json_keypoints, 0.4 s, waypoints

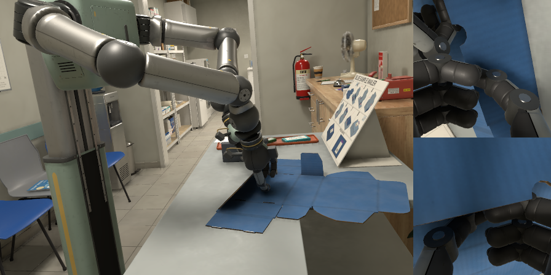R 596 -33 18, 11 34 -93, -1 94 34, 0, tips 0 1 144, 23 11 109, 0 11 108, -23 11 108. L 546 48 58, 48 -26 -84, -73 41 -55, 0, tips 0 -6 141, 23 -11 108, 0 -11 108, -23 -11 108. Base. Camera 825 -963 393, -38 90 -22, 92 37 -10
{"right": {"points": [583.1, -73.8, 129.9, 596.6, -42.1, 14.6, 596.4, -23.4, 21.4], "thumb": [0.0, 1.1, 144.4], "index": [23.0, 11.0, 108.9], "middle": [0.0, 11.2, 108.1], "ring": [-23.0, 11.2, 108.0]}, "left": {"points": [488.3, 79.0, 158.3, 539.0, 52.4, 52.3, 553.6, 44.3, 63.2], "thumb": [0.0, -5.6, 141.1], "index": [23.0, -11.0, 108.3], "middle": [0.0, -11.1, 108.5], "ring": [-23.0, -10.9, 108.3]}, "base": [0.0, 0.0, 0.000]}

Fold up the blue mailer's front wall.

{"right": {"points": [580.6, -74.1, 123.0, 593.3, -46.1, 6.3, 593.0, -22.0, 14.9], "thumb": [0.0, -12.0, 149.6], "index": [23.0, 10.8, 108.8], "middle": [0.0, 12.0, 108.6], "ring": [-23.0, 10.7, 108.5]}, "left": {"points": [454.2, 103.9, 177.9, 478.8, 80.8, 62.3, 491.6, 67.2, 69.5], "thumb": [0.0, -5.3, 142.5], "index": [23.0, -10.8, 109.1], "middle": [0.0, -11.6, 108.1], "ring": [-23.0, -10.8, 109.1]}, "base": [0.0, -0.1, 0.000]}
